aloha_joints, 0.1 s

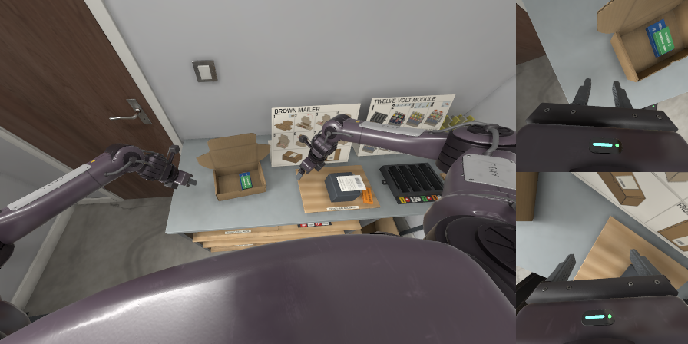R joints 69 58 -96 89 -59 -13 89, 487 -321 116, 12 2 -99, 48 -88 4, 103. L joints 58 52 -78 95 -57 -19 90, 521 193 152, 26 -21 -94, -53 -85 4, 40. Torso joints 884. Base. Head -12 58. Camera 124 -15 780, 51 -11 -85, -21 -98 0
[1.016, 0.903, -1.368, 1.657, -0.991, -0.335, 1.579, 0.36, 1.196, 1.015, -1.674, 1.556, -1.024, -0.232, 1.556, 0.93, 0.884, 0.000, 0.000, 0.000, -0.211, 1.012]

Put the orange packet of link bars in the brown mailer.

[1.017, 0.902, -1.368, 1.655, -0.991, -0.335, 1.578, 0.36, 1.193, 1.170, -1.697, 1.573, -1.006, -0.164, 1.267, 0.93, 0.884, 0.000, 0.000, -0.001, -0.210, 1.012]
